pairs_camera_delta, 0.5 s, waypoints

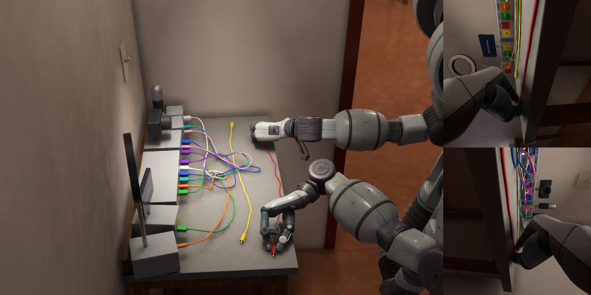R 144 -56 1950, -17 -5 98, -98 -3 -18, 0, tips 19 46 153, 25 71 155, 9 54 86. L 147 277 1469, -16 91 -38, 99 17 -1, 0, tips 18 -45 153, 24 -70 155, 8 -54 85. Base. Camera 1084, -4 -82 -57

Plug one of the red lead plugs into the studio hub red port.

R: position x=-1 y=-3 z=-4 rotation rx=-0.2 ry=+0.0 rz=+0.0 grip=+1 thumb thumb_x=+4 thumb_y=+9 thumb_z=-3 index index_x=+1 index_y=-9 index_z=-3 middle middle_x=+0 middle_y=+0 middle_z=-7 | L: position x=+1 y=-4 z=-1 rotation rx=+0.2 ry=+0.1 rz=-0.2 grip=+1 thumb thumb_x=+5 thumb_y=-10 thumb_z=-3 index index_x=+2 index_y=+11 index_z=-4 middle middle_x=+0 middle_y=-1 middle_z=-6 | base forward=+0 left=+0 turn_left=+0.0
